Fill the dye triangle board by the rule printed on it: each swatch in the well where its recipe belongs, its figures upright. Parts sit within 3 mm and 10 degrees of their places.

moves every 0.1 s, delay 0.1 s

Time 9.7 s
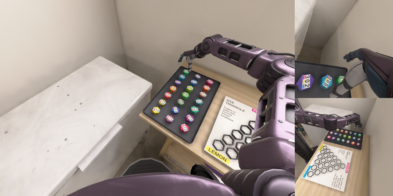C555 R555607382500600500461500592081t513489603i520589604m505590605r491533556l482533550e588552299

R499501498t500512501i500485501m500488500
R500503498t500512501m500488500
R501505498t500512500i500489500m500488500
R501508498t500512500i500490500m500488500
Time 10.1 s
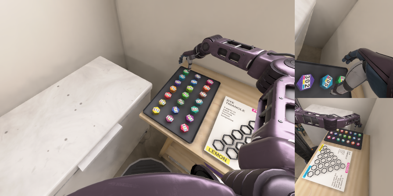C555 R555608382500600500461500592063t513501605i520575605m505578605r491533556l482533550e588553299

R501510498t500510500i500495500m500490500
R501512498500501500500t500505500i500495500m500495500
R501513498t500501500i500499500m500499500
R501514498t500509499i500494499m500496499r500500499l500500499
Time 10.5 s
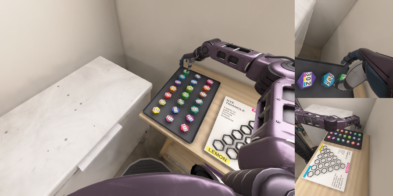C555 R556613382500600500462500592044t513511605i520567605m505567605r491533556l482533550e588555299

R502513498t500502500i500499500m500498500
R502512498t500509499i500495500m500494499
R502512497t500497500i500502500m500501500l501500500
R501510498500501500500r500500501
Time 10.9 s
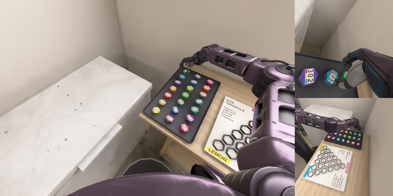C555 R557618381500600500462500592034t513517604i520563605m505563605r491533555l482533550e588558299

R500507499i500503500
R499504499
hold
R500500498
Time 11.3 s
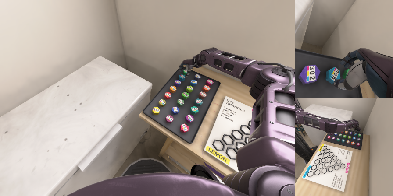C555 R557621381500600499463500593040t513513604i520566605m505566605r492533556l482533550e588559299

hold
hold
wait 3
R497498499
hold
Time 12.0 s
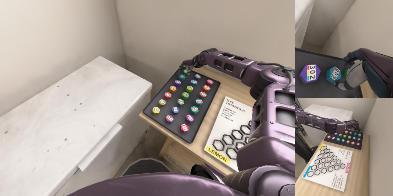C555 R558621381500600500463500593041t513513604i520566605m505566605r492533556l482533550e588559299

hold
hold
R499504499501499500500
R499510499501498500500
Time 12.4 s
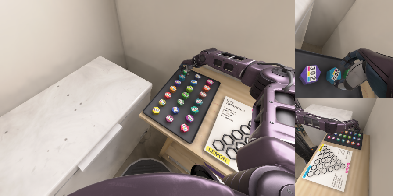C555 R557621381500600500462500593041t513513604i520566605m505566605r492533556l482533550e588559299

R499515499
R499516499
R499512499
R498509498
